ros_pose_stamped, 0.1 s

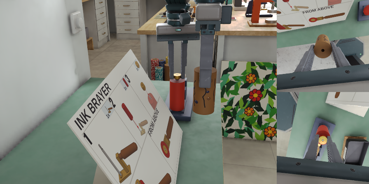R 565 60 148, 0 0 -100, 99 14 0, 24. L 489 324 242, 0 0 -100, -7 -100 0, 49. Base. Camera 524 951 481, 18 -90 -40, -98 -17 -4
right_pose: {position: {x: 0.5650, y: 0.0597, z: 0.1483}, orientation: {x: -0.654, y: -0.757, z: 0.000, w: 0.000}}
right_gripper: {position: 0.0241}
left_pose: {position: {x: 0.4890, y: 0.3239, z: 0.2421}, orientation: {x: 0.999, y: -0.033, z: 0.000, w: 0.000}}
left_gripper: {position: 0.0494}
base: {forward: 0.0000, left: 0.0000, turn_left: 0.000}

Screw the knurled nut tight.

right_pose: {position: {x: 0.5650, y: 0.0602, z: 0.1476}, orientation: {x: -0.654, y: -0.756, z: 0.001, w: 0.001}}
right_gripper: {position: 0.0001}
left_pose: {position: {x: 0.4892, y: 0.3237, z: 0.2427}, orientation: {x: 0.999, y: -0.033, z: 0.000, w: 0.000}}
left_gripper: {position: 0.0393}
base: {forward: 0.0001, left: 0.0001, turn_left: 0.000}
